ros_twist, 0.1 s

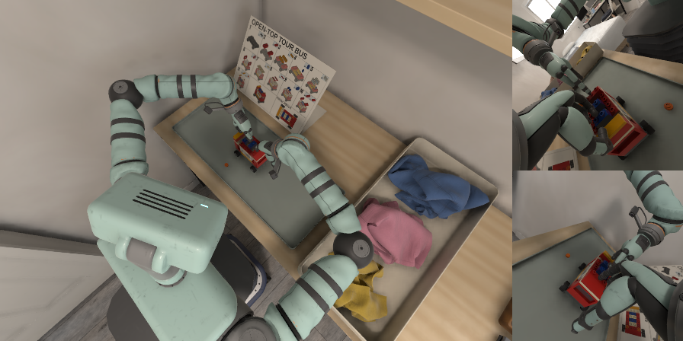R 485 120 133, 0 1 -100, 2 100 1, 53, tips 13 -5 105, 13 84 105, 5 36 62. L 497 246 122, 1 1 -100, 2 100 1, 14, tips 14 -21 90, 14 -58 91, 5 -37 62. Base. Camera 227 -146 897, 24 31 -92, 72 -69 -4

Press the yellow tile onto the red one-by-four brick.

right_twist: {linear: {x: 0.003, y: 0.001, z: -0.002}, angular: {x: 0.00, y: 0.00, z: 0.00}}
right_gripper: {position: 0.053}
right_thumb: {thumb_x: 0.000, thumb_y: 0.000, thumb_z: 0.000}
right_index: {index_x: 0.000, index_y: 0.000, index_z: 0.000}
right_middle: {middle_x: 0.000, middle_y: 0.000, middle_z: 0.000}
left_twist: {linear: {x: 0.002, y: 0.001, z: 0.030}, angular: {x: 0.00, y: 0.00, z: 0.00}}
left_gripper: {position: 0.021}
left_thumb: {thumb_x: 0.000, thumb_y: 0.000, thumb_z: 0.000}
left_index: {index_x: 0.000, index_y: 0.000, index_z: 0.000}
left_middle: {middle_x: 0.000, middle_y: 0.000, middle_z: 0.000}
cmd_vel: {linear: {x: 0.000, y: 0.000}, angular: {z: 0.00}}
